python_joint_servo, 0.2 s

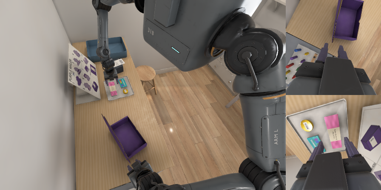R joints 3 69 -71 101 -25 -31 26, 158 -393 86, 0 0 -100, 94 -33 0, 70. L joints 15 49 -40 96 -65 -12 14, 367 218 206, -1 -50 -86, -100 2 0, 35. Torso joints 702. Base. Camera 423 295 930, -38 -44 -81, -80 60 6
right.servo_j([0.057, 1.209, -1.244, 1.771, -0.428, -0.544, 0.449])
right.gripper.move(0.070)
left.servo_j([0.264, 0.862, -0.694, 1.668, -1.131, -0.203, 0.243])
left.gripper.move(0.035)
torso.move(0.702)
base.move(0.000, 0.000, 0.000)

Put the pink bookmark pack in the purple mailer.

right.servo_j([0.086, 1.115, -1.293, 1.623, -0.384, -0.500, 0.403])
left.servo_j([0.264, 0.861, -0.695, 1.665, -1.129, -0.203, 0.240])
torso.move(0.703)
